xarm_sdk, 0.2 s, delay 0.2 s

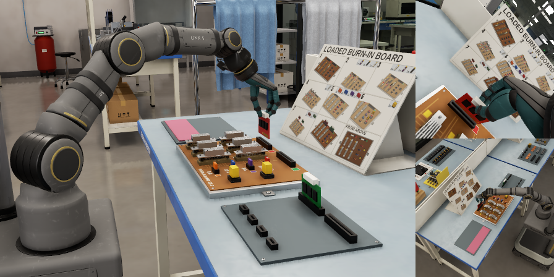R 594 281 907, 0 0 -100, 100 0 0, 7, tips 12 30 104, 17 49 105, 3 50 105. Base. Camera 143 -912 1185, 23 94 -26, 97 -25 -3
arm.set_servo_cartesian([594.1, 281.2, 906.9, -179.8, 0.2, 89.7])
arm.set_gripper_position(74)
arm.move_thumb(12.5, 30.1, 104.1)
arm.move_index(17.4, 49.4, 105.2)
arm.move_middle(3.3, 50.1, 104.7)
base.move(0.0, 0.0, 0.0)

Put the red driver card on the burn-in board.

arm.set_servo_cartesian([594.3, 282.7, 898.5, -179.9, 0.0, 89.8])
arm.set_gripper_position(0)
arm.move_thumb(14.5, 46.5, 97.9)
arm.move_index(16.9, 38.9, 101.2)
arm.move_middle(3.6, 46.3, 103.5)
base.move(0.0, -0.2, 0.0)
